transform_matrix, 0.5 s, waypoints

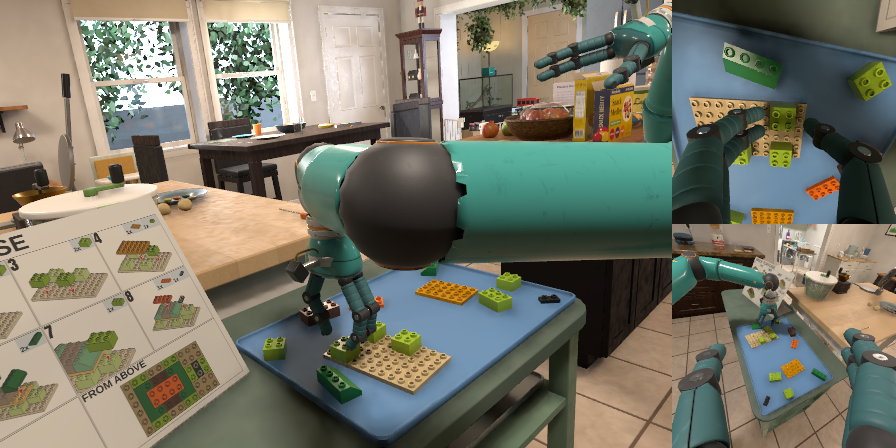R 390 20 1173, 36 86 -37, 93 -31 18, 126, tips 0 -75 146, 12 74 147, -12 74 147. L 484 435 853, -2 1 -100, 97 25 -2, 42, tips 0 30 145, 12 -29 146, -12 -29 147. Base. Camera -44 749 1182, 82 -50 -27, -54 -83 -10
right matrix: -0.045 0.933 0.358 0.390 0.408 -0.310 0.859 0.020 0.912 0.184 -0.367 1.173; gripper: 0.126; thumb: 0.000 -0.075 0.146; index: 0.012 0.074 0.147; middle: -0.012 0.074 0.147
left matrix: -0.251 0.968 -0.021 0.484 0.968 0.252 0.006 0.435 0.011 -0.018 -1.000 0.853; gripper: 0.042; thumb: 0.000 0.030 0.145; index: 0.012 -0.029 0.146; middle: -0.012 -0.029 0.147
base: 0.000 0.000 0.000

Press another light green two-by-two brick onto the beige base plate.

right matrix: -0.045 0.933 0.358 0.389 0.408 -0.310 0.859 0.020 0.912 0.185 -0.367 1.173
left matrix: -0.625 0.738 0.254 0.515 0.778 0.616 0.125 0.467 -0.064 0.276 -0.959 0.891; gripper: 0.043; thumb: 0.000 0.031 0.145
